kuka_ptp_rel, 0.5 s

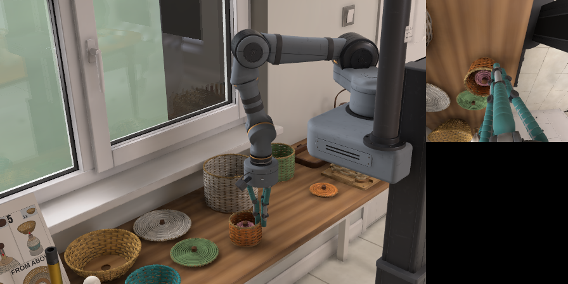R joints 34 -88 76 120 4 -18 104, 342 121 69, 0 0 -100, -71 -71 0, 8. Torso joints 934. Base. Camera -596 1161 929, 68 -62 -39, -69 -73 -4

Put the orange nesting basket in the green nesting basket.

PTP_REL {A1 2.98, A2 3.20, A3 -18.80, A4 12.03, A5 -2.80, A6 7.90, A7 1.67}
GRIP(0.2)
